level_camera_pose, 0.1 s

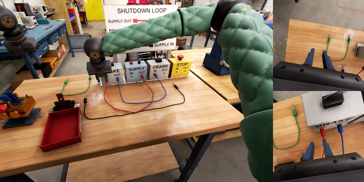R -184 360 597, -8 93 35, 98 0 22, 28. L -508 260 604, -4 95 32, 99 0 14, 27. Camera 440, 0 59 81, 100 0 0
R454590399492593535598500522028 L373565401496595532599500514027

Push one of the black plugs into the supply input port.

R447589389492594534597500523028
